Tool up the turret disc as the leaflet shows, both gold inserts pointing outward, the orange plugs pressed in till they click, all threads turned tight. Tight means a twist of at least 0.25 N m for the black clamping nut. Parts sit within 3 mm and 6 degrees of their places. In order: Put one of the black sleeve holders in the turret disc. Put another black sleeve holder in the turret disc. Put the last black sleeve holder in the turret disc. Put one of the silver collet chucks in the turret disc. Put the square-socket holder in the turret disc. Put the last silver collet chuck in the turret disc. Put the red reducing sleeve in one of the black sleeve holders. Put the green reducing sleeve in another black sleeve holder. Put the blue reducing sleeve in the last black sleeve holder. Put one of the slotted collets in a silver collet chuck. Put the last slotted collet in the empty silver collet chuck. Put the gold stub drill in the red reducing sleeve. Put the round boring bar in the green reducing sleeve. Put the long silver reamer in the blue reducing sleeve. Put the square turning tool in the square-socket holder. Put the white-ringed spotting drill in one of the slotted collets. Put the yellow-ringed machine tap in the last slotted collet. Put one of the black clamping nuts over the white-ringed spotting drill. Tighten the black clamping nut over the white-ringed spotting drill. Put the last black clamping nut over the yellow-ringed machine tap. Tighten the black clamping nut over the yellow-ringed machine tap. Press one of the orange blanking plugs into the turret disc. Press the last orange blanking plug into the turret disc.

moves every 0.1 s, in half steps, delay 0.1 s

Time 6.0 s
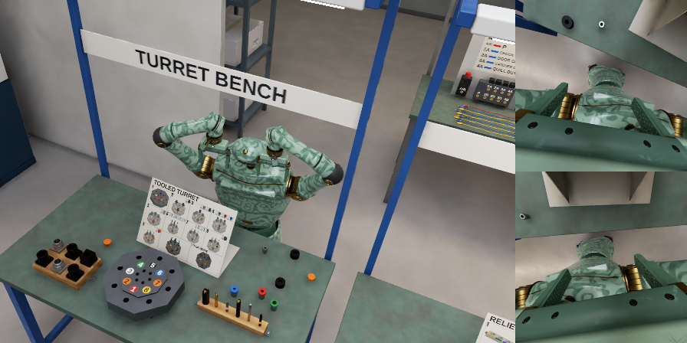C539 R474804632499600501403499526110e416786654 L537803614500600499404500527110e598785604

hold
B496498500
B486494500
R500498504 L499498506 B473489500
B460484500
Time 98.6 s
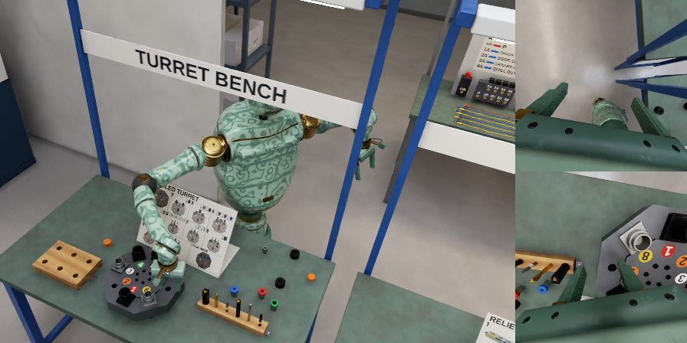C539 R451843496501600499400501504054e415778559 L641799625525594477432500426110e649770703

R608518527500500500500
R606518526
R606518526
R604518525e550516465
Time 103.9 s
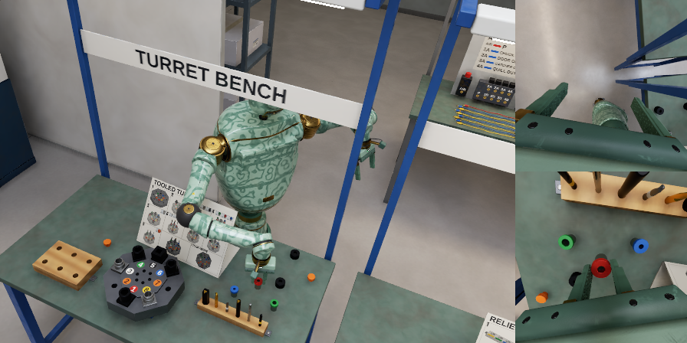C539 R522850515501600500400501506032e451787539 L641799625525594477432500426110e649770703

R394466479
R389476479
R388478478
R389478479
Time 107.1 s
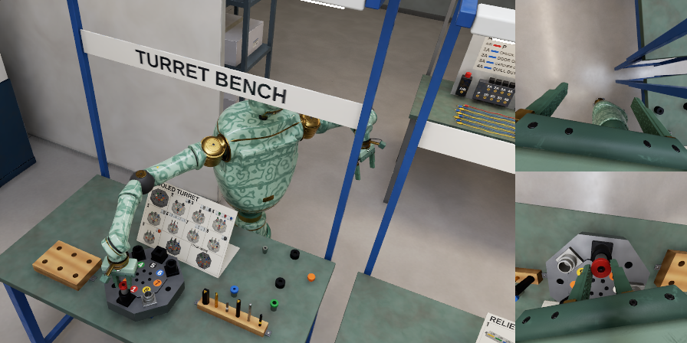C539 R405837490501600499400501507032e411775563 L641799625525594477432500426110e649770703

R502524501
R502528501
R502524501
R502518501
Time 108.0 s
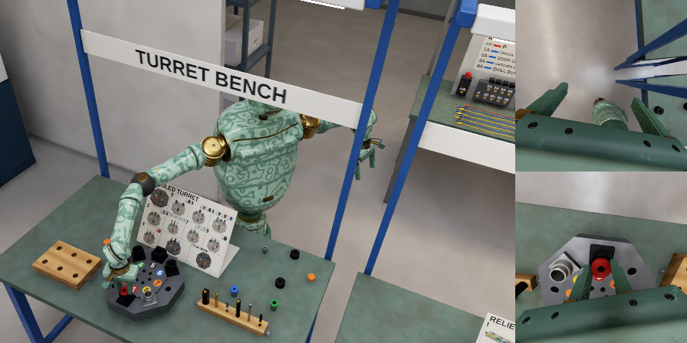C539 R405845490501600499400501507032e412777562 L641799625525594477432500426110e649770703

hold
hold
hold
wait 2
R506470501
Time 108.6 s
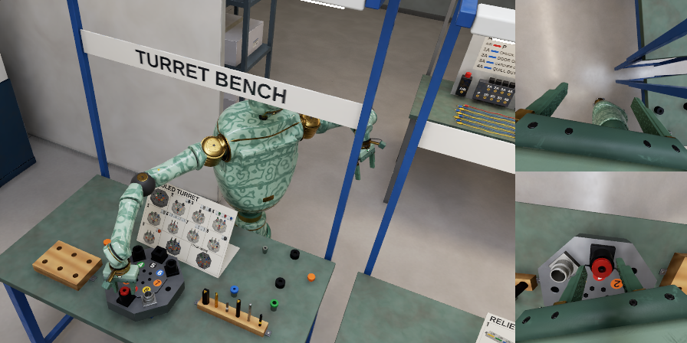C539 R406845490501600499400501507051e412777562 L641799625525594477432500426110e649770703

R520446501
R554452505
R588476509
R608496509
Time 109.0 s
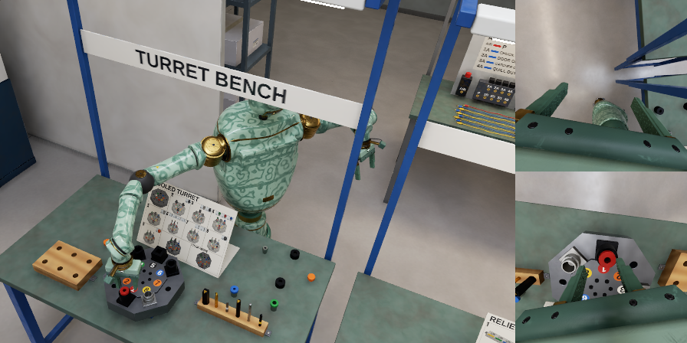C539 R413837491501600499400501507051e410774564 L641799625525594477432500426110e649770703

R613508507
R614514510
R616514511e518506478
R616514511
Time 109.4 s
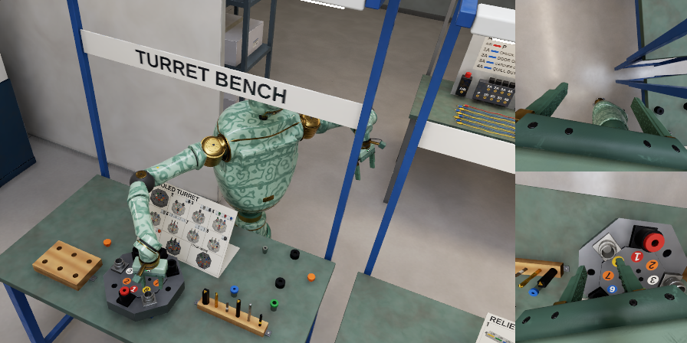C539 R436838493500600499400500507051e413776561 L641799625525594477432500426110e649770703

R617512509
R612514511
R612512511
R614512510
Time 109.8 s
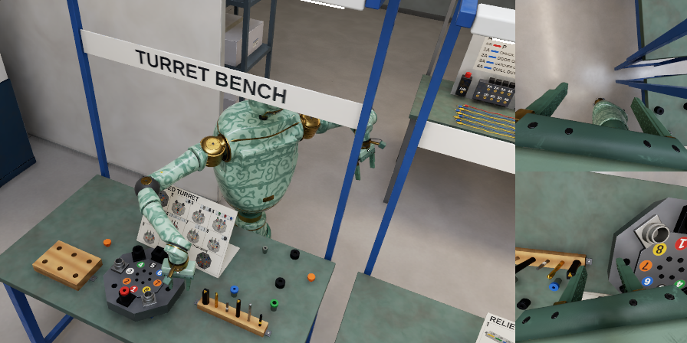C539 R460841495500600500400500507051e420779554 L641799625525594477432500426110e649771703

R614514510
R614514510
R612514511
R612514511
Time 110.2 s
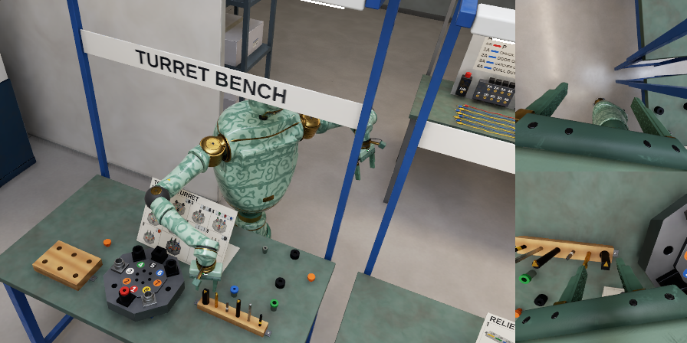C539 R484843497500600500400500507051e433783546 L641799625525594477432500426110e649771703

R613512509e577508464
R614512510
R614512510
R613514512
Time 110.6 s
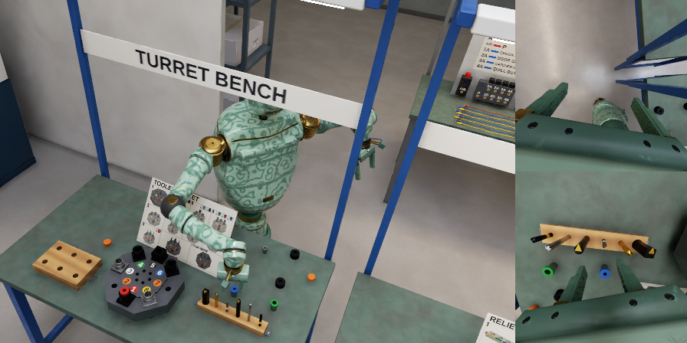C539 R508846499500600500400500507051e450785539 L641799625525594477432500426110e649770703

R612514511
R612518511
R608526509
R593542508
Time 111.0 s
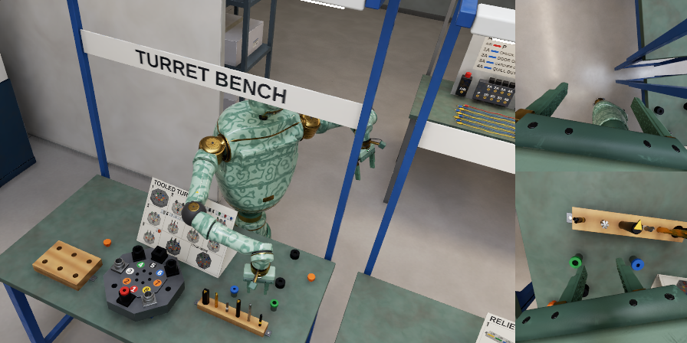C539 R531850501500600500400500507051e471788536 L641799625525594477432500426110e649770703

R571558507
R540562505
R517554502
R500532500
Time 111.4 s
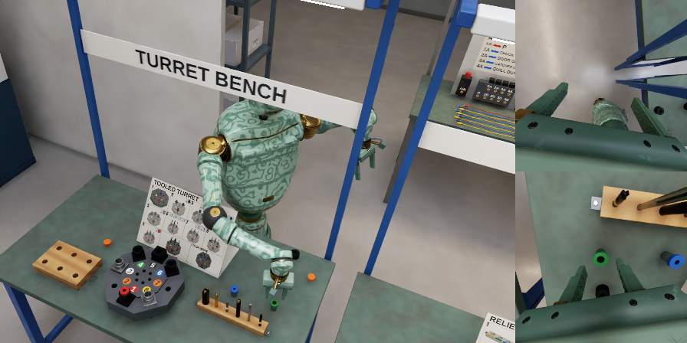C539 R544861502500600501400500507051e483794539 L641799625525594477432500426110e649770703

hold
R498500499
hold
hold
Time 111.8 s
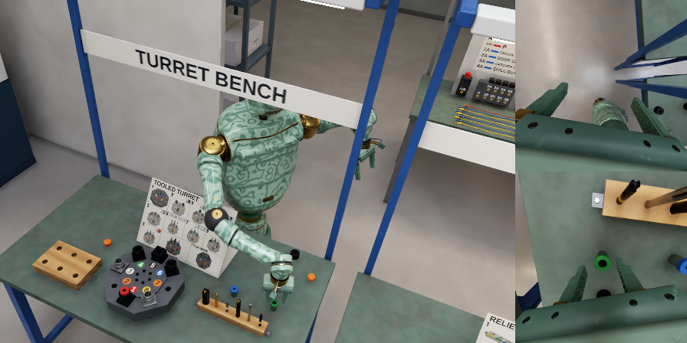C539 R544864502500600500400500507051e483795539 L641799625525594477432500426110e649770703

R498516504
R496530507500498500500
R496534507
R497528505
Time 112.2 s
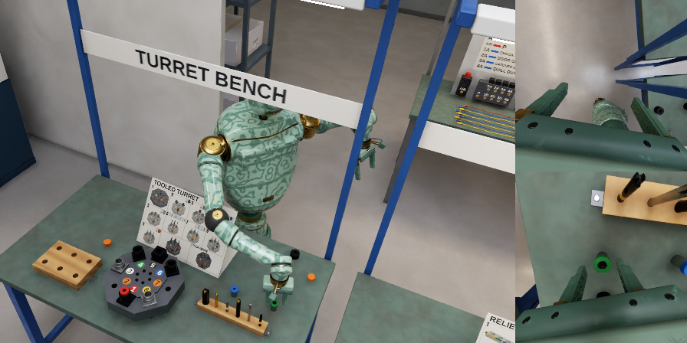C539 R544868503500600500400500506051e483797540 L641799625525594477432500426110e649770703

R498516504
hold
hold
R500498500500500500460
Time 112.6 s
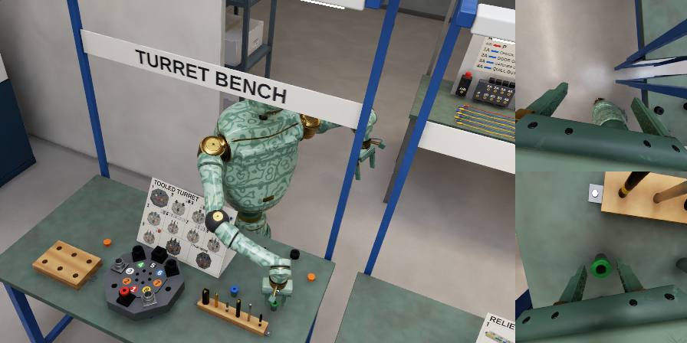C539 R544871503500600500400500506051e483799540 L641799625525594477432500426110e649770703

R500500500500500500460
R500500500500500500466
hold
hold
hold
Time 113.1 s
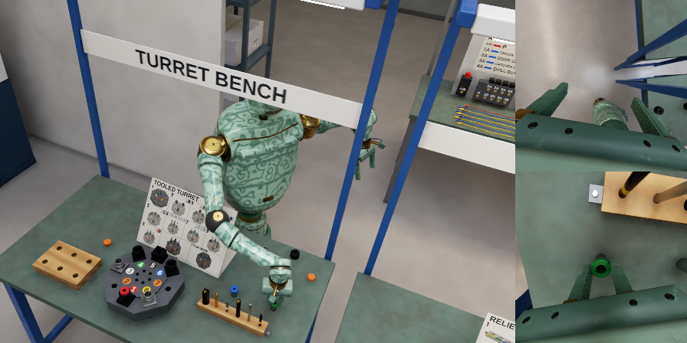C539 R544871503500600500400500506033e483799540 L641799625525594477432500426110e649770703

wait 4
R487476502500502500500
R471450508500504500500
R443436515500506500500
R418440523500508500500
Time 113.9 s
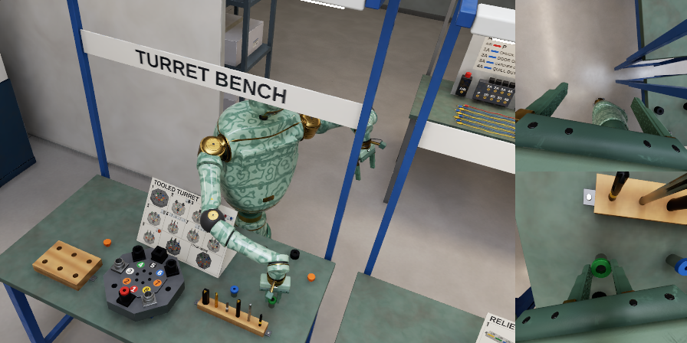C539 R538863505500600499400500508033e474795538 L641799625525594477432500426110e649770703

R402448528502508501500
R398454528503508499500
R395458529502508501500
R394458531502508501500
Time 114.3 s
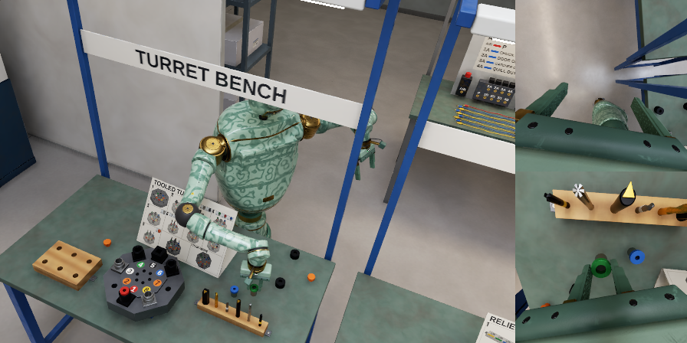C539 R517854511501600499401501514033e450789539 L641799625525594477432500426110e649770703

R394460531502508501500
R392458530502510501500
R394460531502510501500
R394458531502508501500
